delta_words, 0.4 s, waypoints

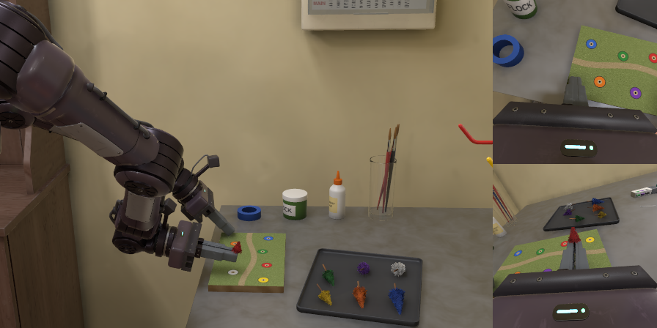R -41 613 1234, 97 22 -5, -8 14 -99, 2. L -54 637 1415, 65 76 5, 8 0 -100, 0. Camera 1468, -1 32 95, 100 2 0

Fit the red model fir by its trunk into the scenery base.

R left 16 down 12 tipnear 7 ccw 3 tipright 6 open 3 L tipaway 0
